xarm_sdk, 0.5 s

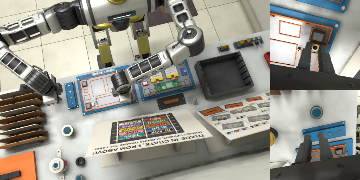R 340 -346 80, 0 0 -100, -100 0 0, 16. L 393 -69 19, 0 0 -100, 100 -1 0, 15. Base. Camera 668 -67 989, -29 5 -96, 25 97 -2
right.set_servo_cartesian([339.6, -346.0, 79.8, -179.9, 0.1, -90.2])
right.set_gripper_position(126)
left.set_servo_cartesian([393.0, -68.8, 19.3, 179.9, -0.1, 89.6])
left.set_gripper_position(117)
base.move(0.0, 0.0, 0.0)

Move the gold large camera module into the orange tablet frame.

left.set_servo_cartesian([393.3, -68.7, 16.5, 179.9, -0.1, 89.6])
left.set_gripper_position(87)
base.move(-0.1, 0.0, 0.0)
